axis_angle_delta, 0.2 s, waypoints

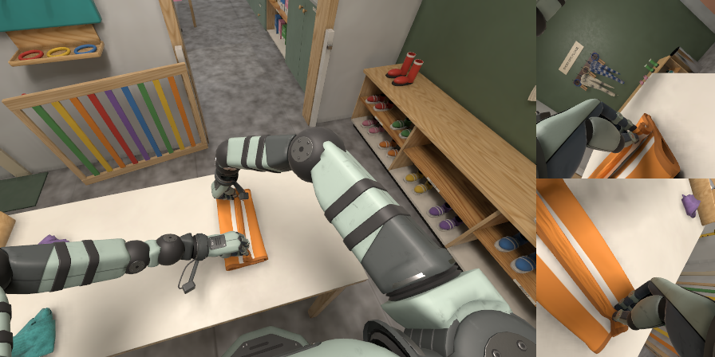R 578 -20 38, 18 -45 -88, 11 89 -43, 0, tips 12 33 105, 17 43 106, 4 44 106, -10 39 102. L 384 -18 41, 2 -46 -89, -1 89 -46, 0, tips 12 -32 105, 18 -44 106, 2 -42 105, -11 -39 102. Base. Head -15 52. Camera 128 -18 693, 59 -16 -79, -26 -97 0

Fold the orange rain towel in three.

right position: 0.0 0.1 0.0; rotation: 0.14 0.99 0.01 0.5; gripper: 1.4; thumb: 0.0 -1.3 -0.1; index: 0.0 1.8 0.0; middle: 0.0 1.8 0.0; ring: -0.2 2.7 0.2
left position: 0.0 0.1 0.0; gripper: 1.3; thumb: 0.1 1.3 0.0; index: 0.0 -1.7 0.1; middle: 0.1 -2.0 0.1; ring: -0.1 -2.1 0.1
